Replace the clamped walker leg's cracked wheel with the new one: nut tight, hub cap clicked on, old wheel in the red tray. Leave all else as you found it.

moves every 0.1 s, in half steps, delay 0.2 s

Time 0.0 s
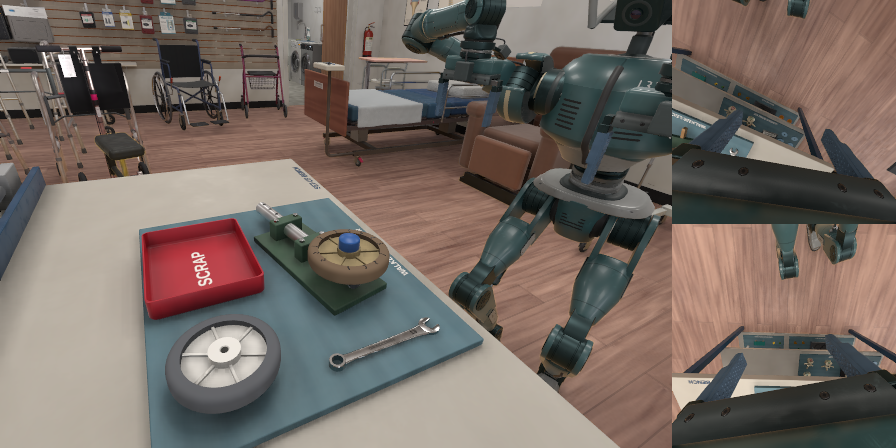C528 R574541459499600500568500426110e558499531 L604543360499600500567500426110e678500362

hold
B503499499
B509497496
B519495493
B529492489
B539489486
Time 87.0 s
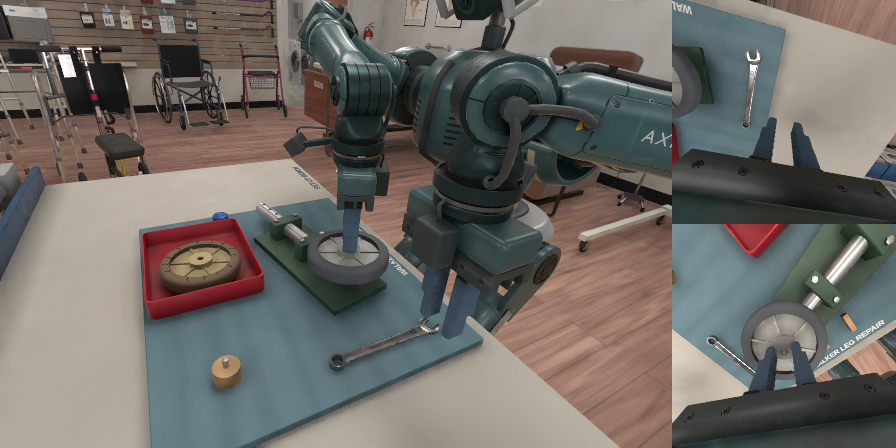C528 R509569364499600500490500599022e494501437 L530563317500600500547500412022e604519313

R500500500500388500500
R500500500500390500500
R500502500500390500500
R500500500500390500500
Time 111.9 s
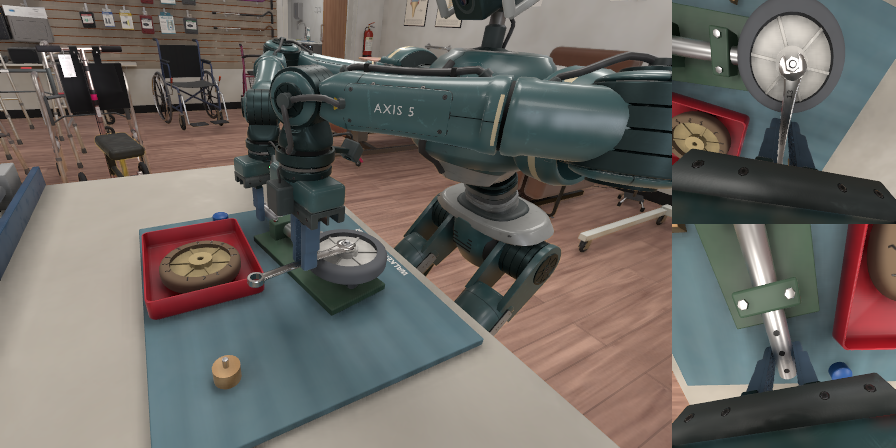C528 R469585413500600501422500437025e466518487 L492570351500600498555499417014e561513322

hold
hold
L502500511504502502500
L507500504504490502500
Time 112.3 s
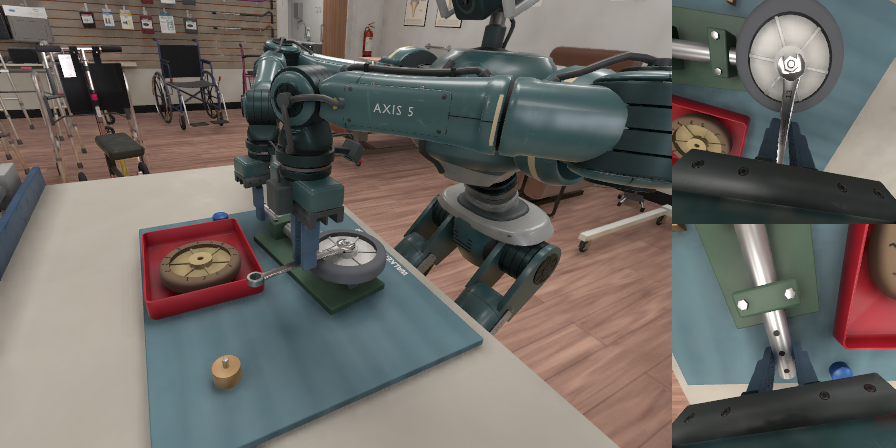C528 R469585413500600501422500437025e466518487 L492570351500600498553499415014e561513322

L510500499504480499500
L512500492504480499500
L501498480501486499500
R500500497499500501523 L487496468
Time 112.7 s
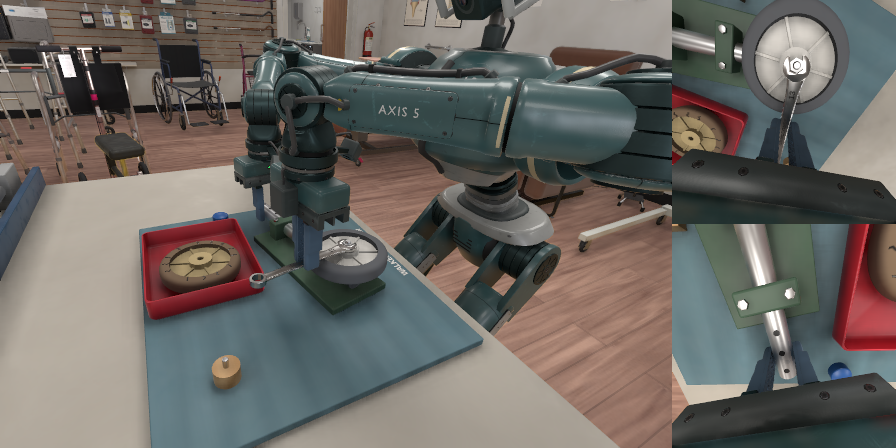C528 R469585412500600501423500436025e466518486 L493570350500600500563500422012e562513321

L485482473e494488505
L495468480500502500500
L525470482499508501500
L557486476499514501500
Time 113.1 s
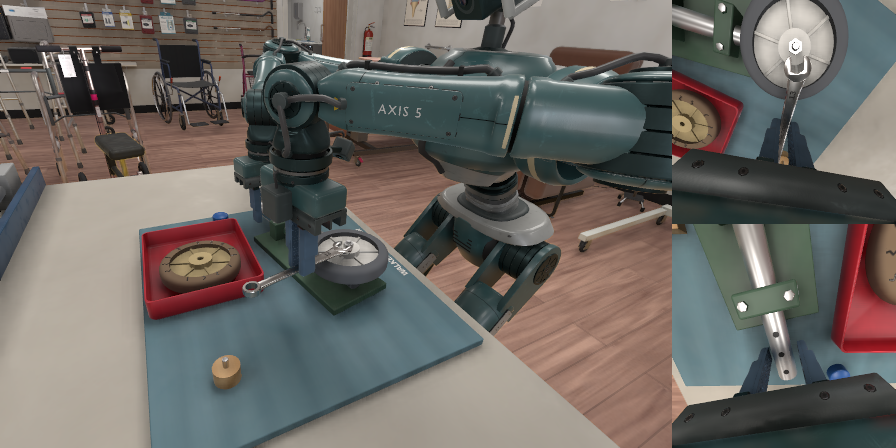C528 R469585412499600500423500436041e466518486 L492568345500600500566500425012e563513321

L580494472500518500500
R500494500 L590496471501520499500
R500468497 L592496469500520500500
R497440497 L587498470500520500500
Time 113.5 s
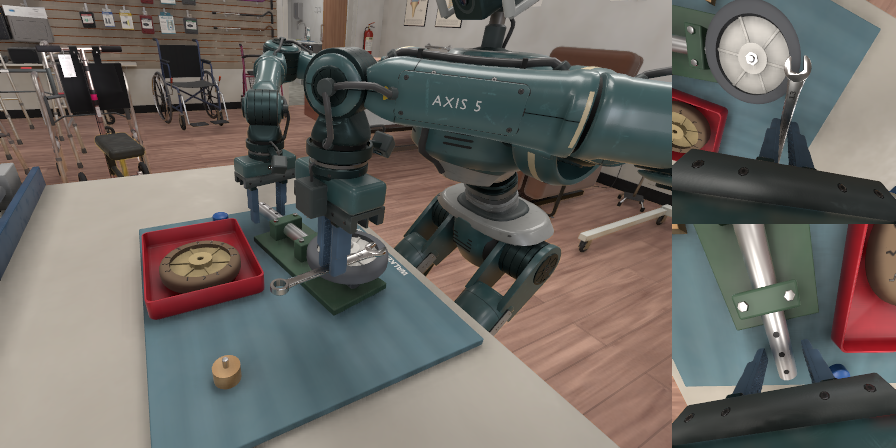C528 R469585412499600500423499436048e466518486 L504564340499600500558500418012e573512317

R475442499 L566516477501516499500
R448462502 L540540487500510497500e543516493
R416490507 L516570496e516518496
R402508512 L504586499500500500500e503522497
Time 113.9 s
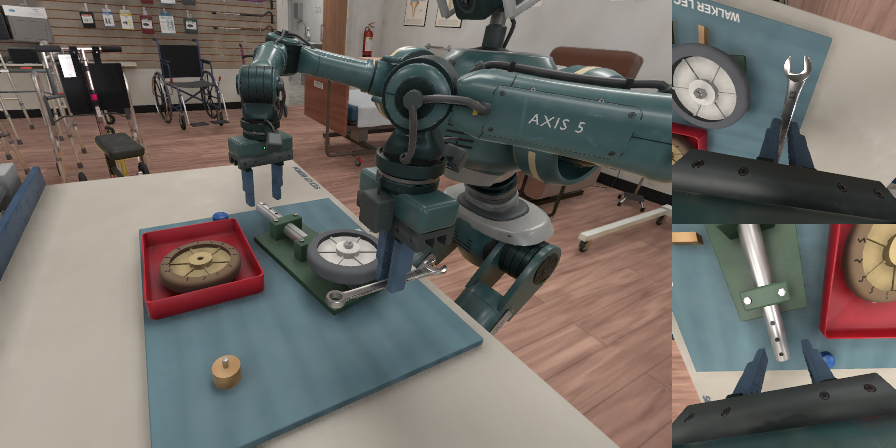C528 R466575412499600500423499436048e467514486 L520566335499600500547501412012e591516313

R408516512 L500588500
R428510507 L500576500
R460506504 L500556500
L499534501500500500510
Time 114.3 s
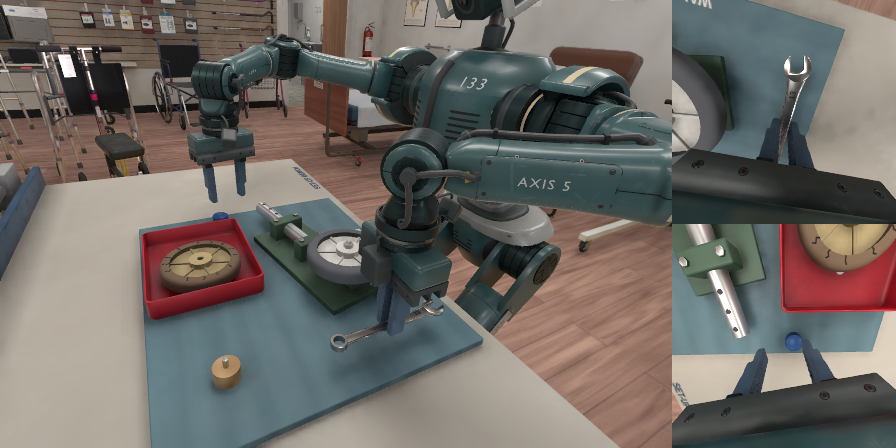C528 R447576413500600500423500436048e466516486 L522584335500600500546500411012e593520312

L500516500
L500504500
hold
hold
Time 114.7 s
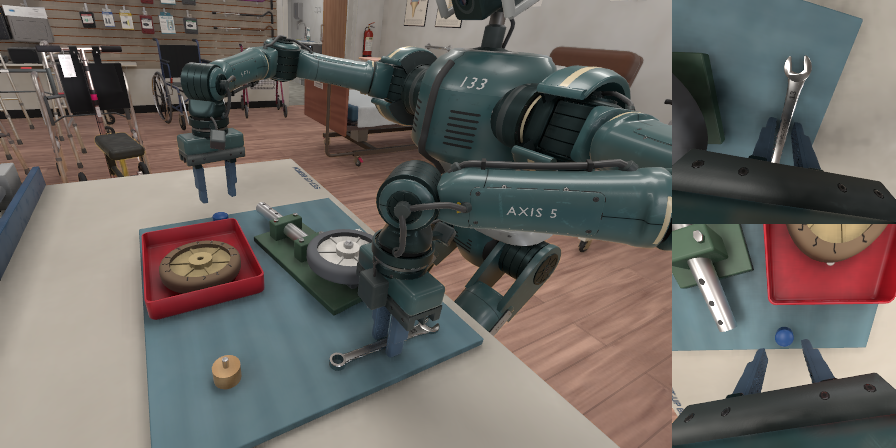C528 R444576414499600500423499436048e466517485 L522590335500600500546500411022e592523312

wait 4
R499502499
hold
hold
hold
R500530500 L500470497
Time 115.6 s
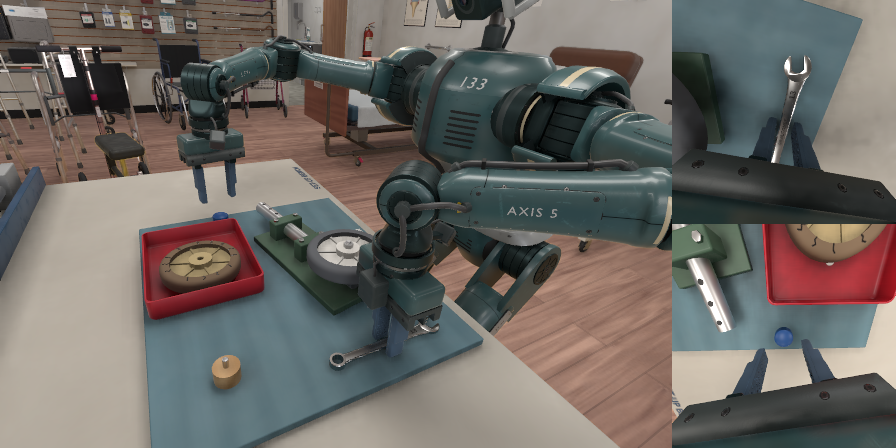C528 R444576414499600500423499436048e466517485 L522590335500600500546500411022e592523312

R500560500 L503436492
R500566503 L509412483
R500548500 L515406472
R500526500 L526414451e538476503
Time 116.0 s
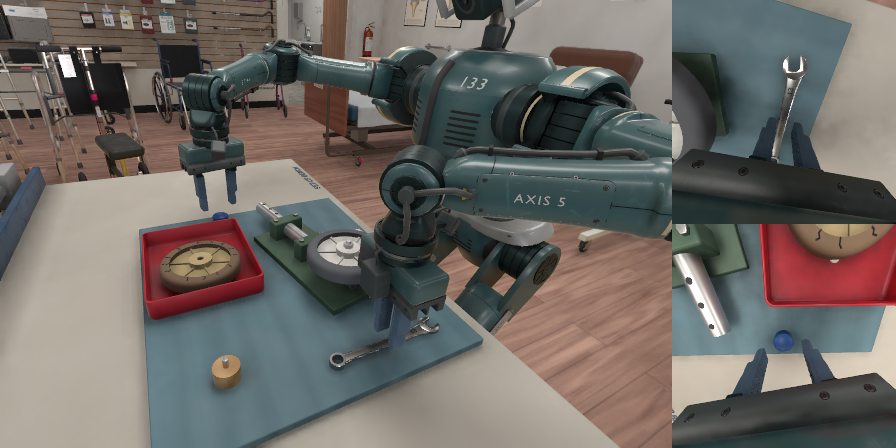C528 R443582414499600500423499436048e466520485 L522584334500600500547500411022e593522312

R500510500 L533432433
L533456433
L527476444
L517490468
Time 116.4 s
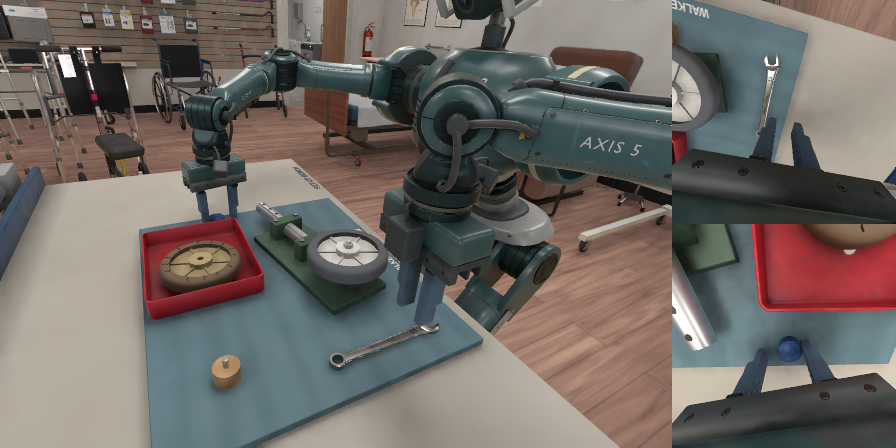C528 R443589414499600500423499436048e466523485 L527566324499600500546501411022e601518313

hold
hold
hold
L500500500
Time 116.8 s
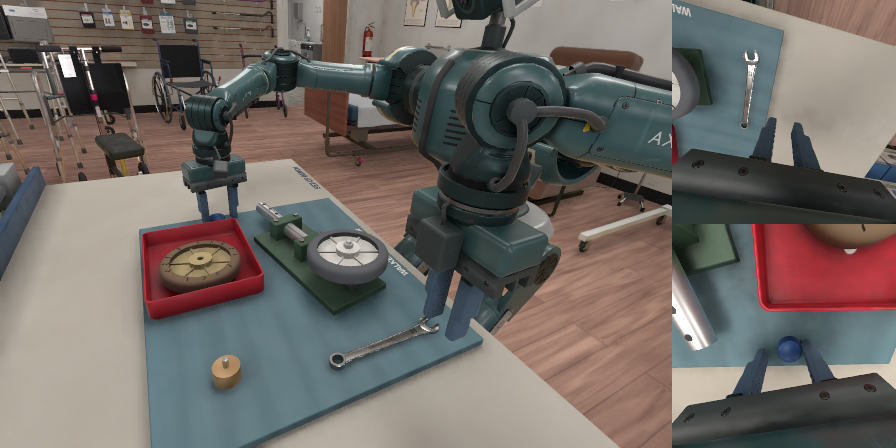C528 R443589414499600500423499436048e466523485 L531563317500600501546501411022e605519313

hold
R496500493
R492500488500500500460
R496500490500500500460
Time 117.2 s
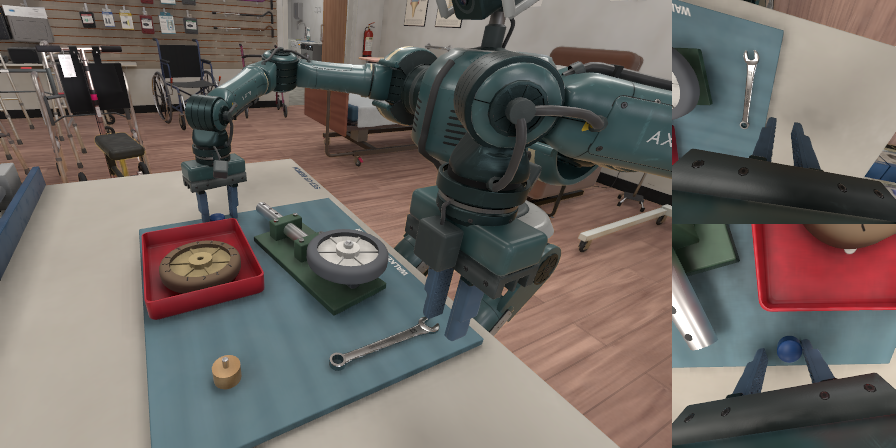C528 R443589414499600500423499436048e466523485 L531563317500600500546500411022e605518313

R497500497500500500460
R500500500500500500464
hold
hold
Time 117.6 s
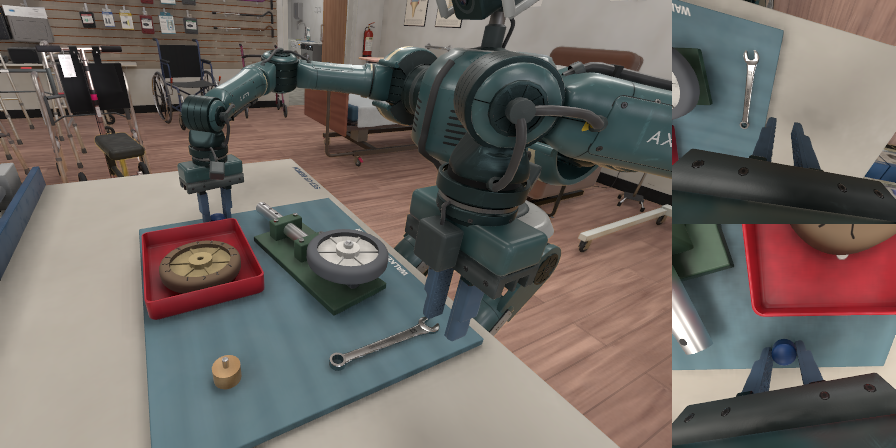C528 R442589412499600500423499436031e466524483 L531563317500600500546500411022e605518313

hold
hold
R506470495
R516438488e504462496
R526414478
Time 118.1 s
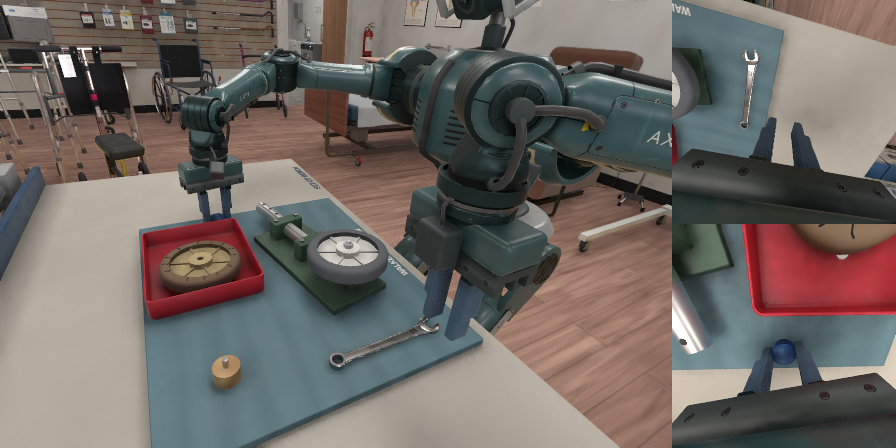C528 R442589412499600500423499436031e466524483 L531563317500600500546500411022e605518313

R535410473
R549416462
R565430453
R578454443
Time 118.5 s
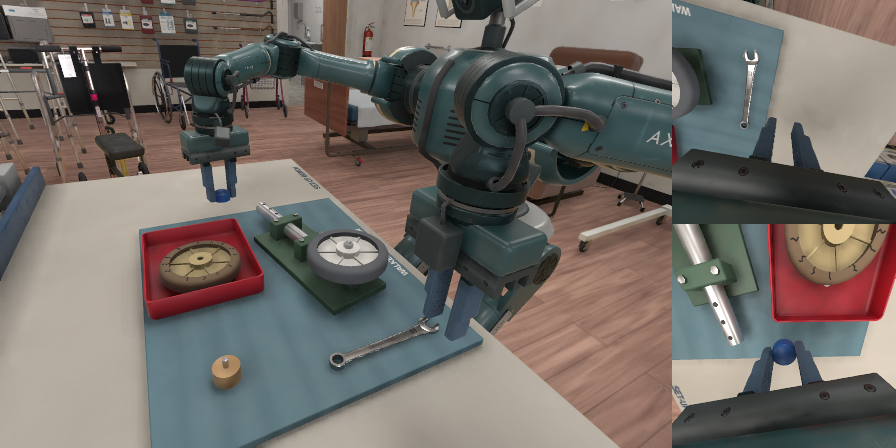C528 R449571407499600500423499436031e467515481 L531563317500600500546500411022e605518313

R584474438
R587488435
R587492435
R588494437
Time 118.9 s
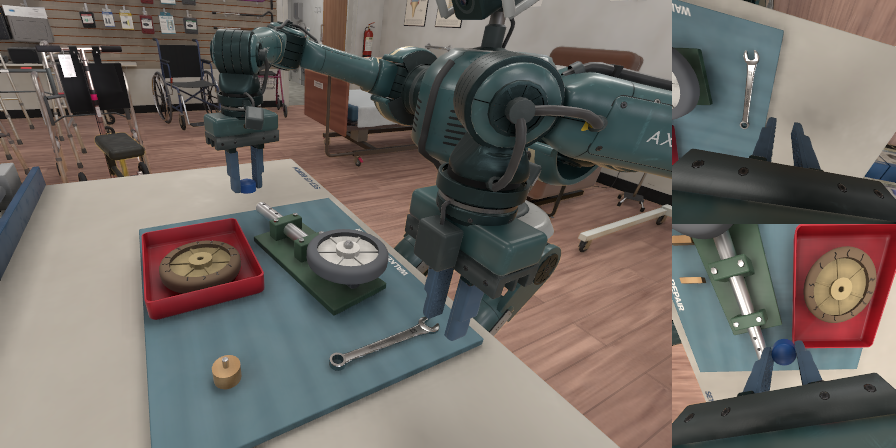C528 R466562395499600500423499436031e470509472 L531563317500600500546500411022e605518313

R588494437
R587494435e536488433
R587494435e542488434
R587496435
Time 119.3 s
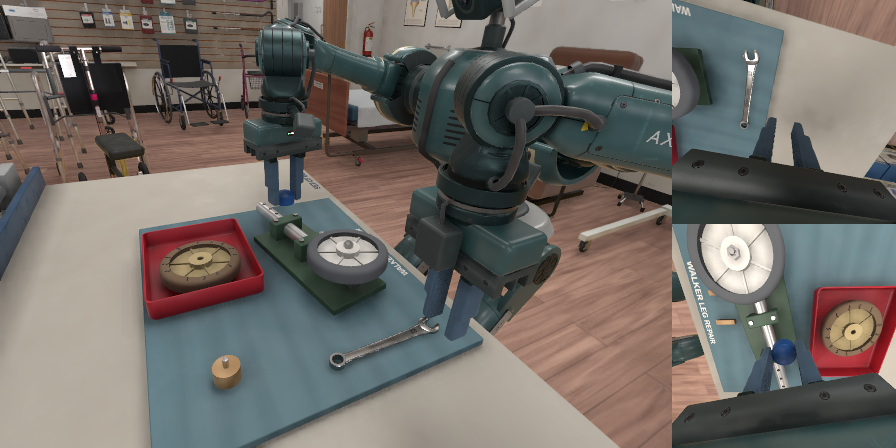C528 R484561382499600500423499436031e476507458 L531563317500600500546500411022e605518313

R586496436
R574496447
R557496461
R529496478
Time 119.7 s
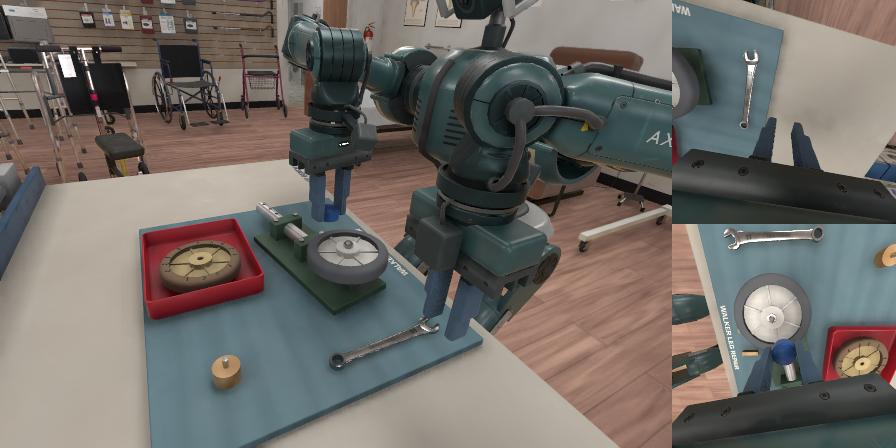C528 R503560369499600501423500436031e486506443 L531563317500600500546500411022e605518313

R509498492
hold
hold
hold
R500520497
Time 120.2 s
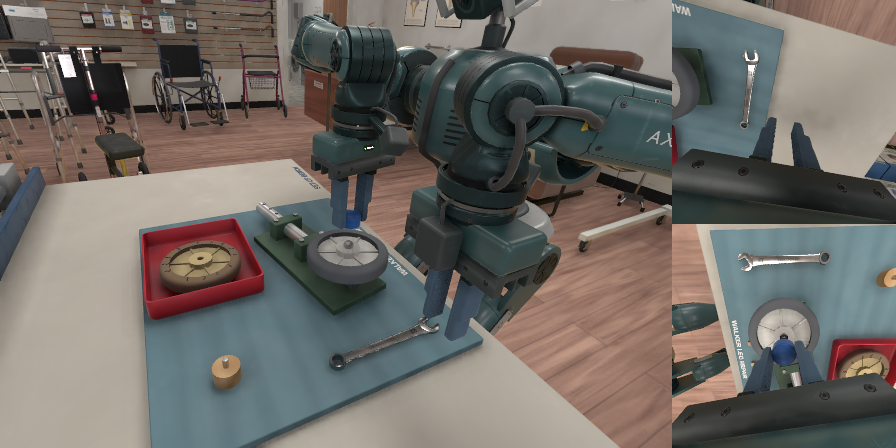C528 R508560365499600500423499436031e491506438 L531563317500600500546500411022e605518313

R503538494
R503542494
R501534499
R500526500
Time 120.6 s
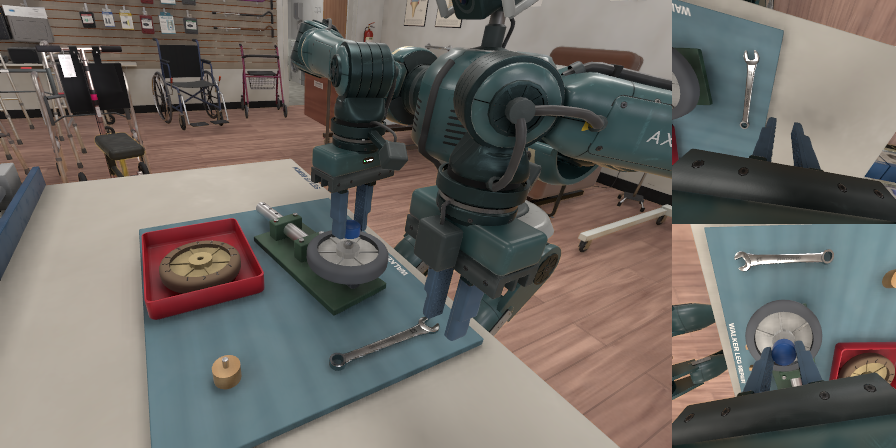C528 R508565364499600500423499436031e491508437 L531563317500600500546500411022e605518313

R500520500
R500518500
R500520500
R500526500
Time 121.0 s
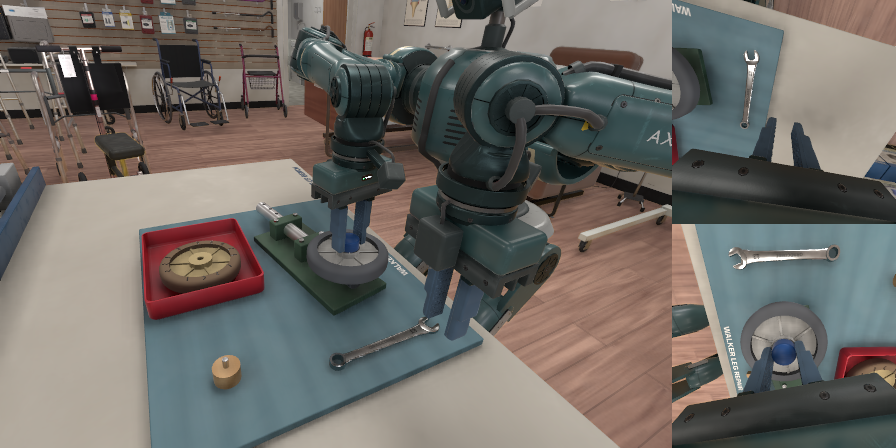C528 R508569364499600500423499436031e490511436 L531563317500600500546500411022e605518313

R500532500
R500534500
L497502497500500500500
R500534500501498499500
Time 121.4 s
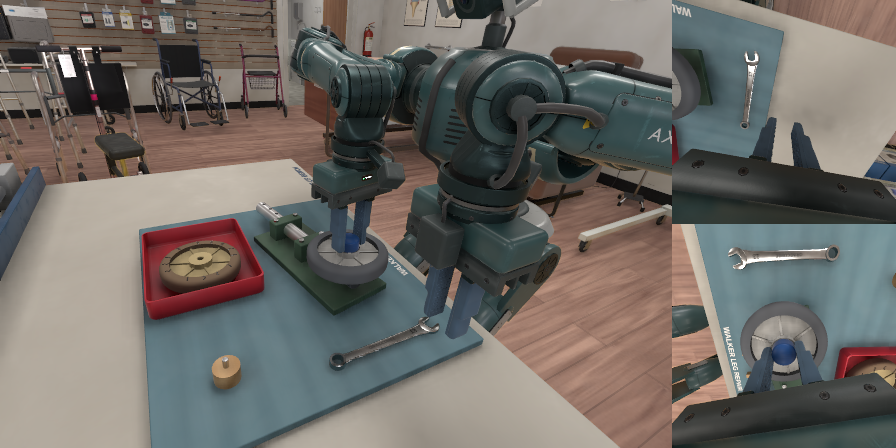C528 R508569364499600499423499436031e490511437 L531563317500600500546500411022e605518313

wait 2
R500524500
R500516500
R500506500
R500500500
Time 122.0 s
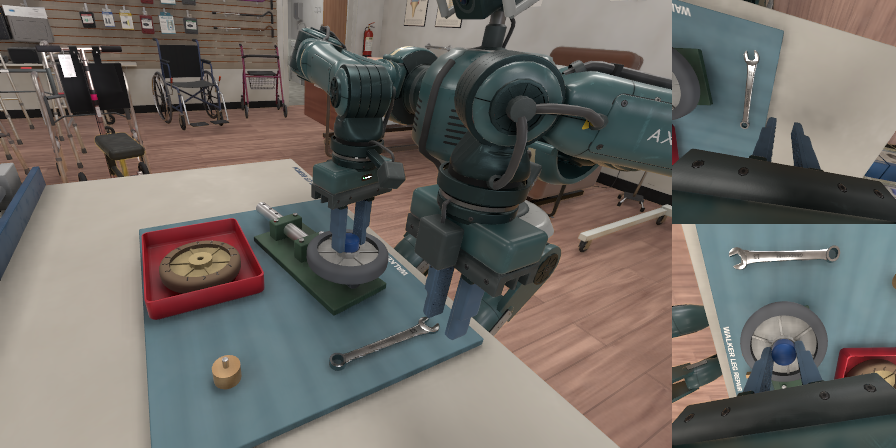C528 R508569364499600499423499436031e490511437 L531563317500600500546500411022e605518313

R500498500
hold
hold
R500498500501500499524
hold
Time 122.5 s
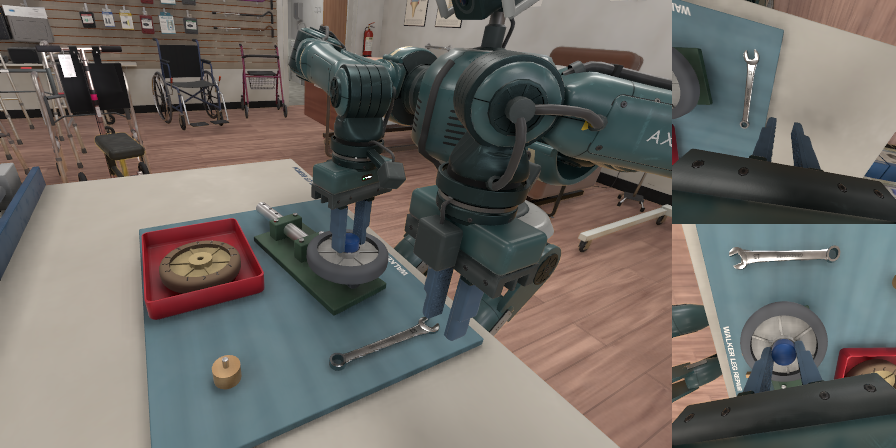C528 R508569364499600499423499436031e490511437 L531563317500600500546500411022e605518313

hold
hold
hold
hold
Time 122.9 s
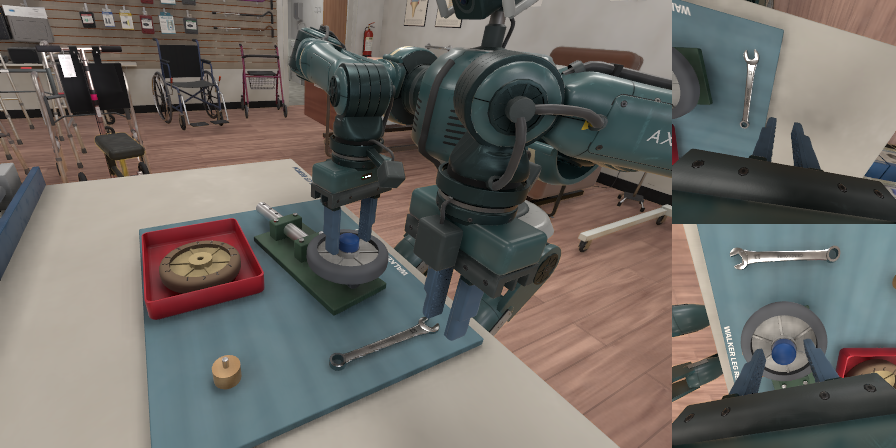C528 R508569364499600500423500436055e490511437 L531563317500600500546500411022e605518313

R500484500
R500456500
R495432510500500500525
R489420529
R480426554
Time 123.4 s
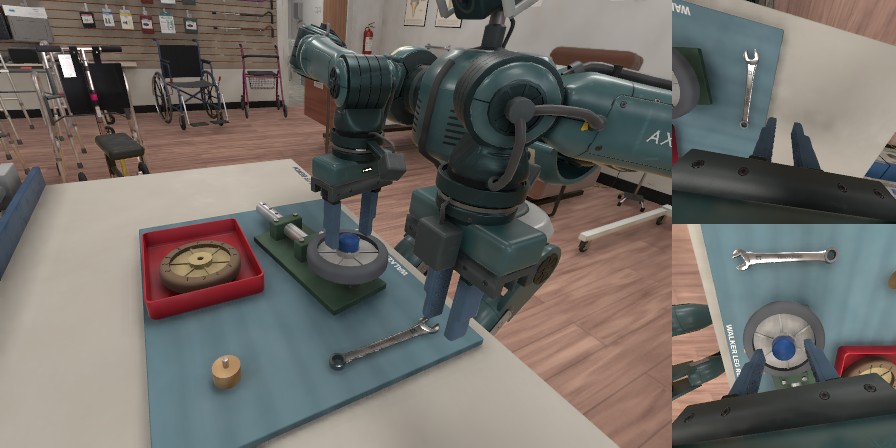C528 R508565364500600500423500436055e490509437 L531563317500600500546500411022e605518313

R473446577
R470464580
R475474567
R483484546
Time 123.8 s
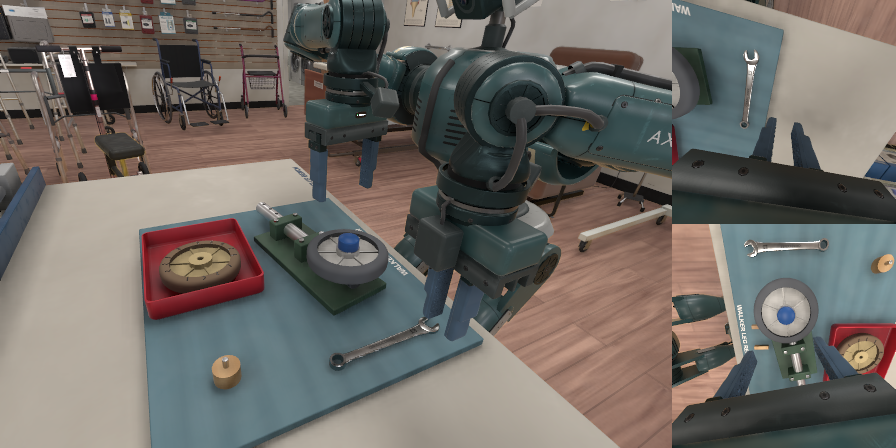C528 R505550375499600500423499436080e485501447 L531563317500600500546500411022e605518313

R492494521
hold
hold
hold
